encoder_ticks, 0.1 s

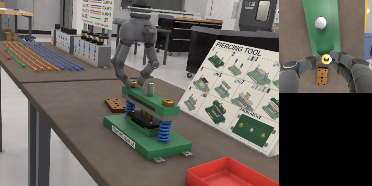R joints 121 31 -121 101 -71 23 -21, 790 -175 152, 0 1 -100, -100 4 0, 20, tips 0 -22 176, 15 20 178, -15 21 177. Torso joints 671. Base. Camera 427 -1002 360, 41 87 -27, 91 -40 10
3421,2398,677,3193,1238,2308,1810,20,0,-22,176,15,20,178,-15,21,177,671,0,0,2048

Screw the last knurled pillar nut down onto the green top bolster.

3402,2408,708,3194,1212,2294,2100,5,0,-15,173,15,14,175,-15,16,175,673,0,0,2048
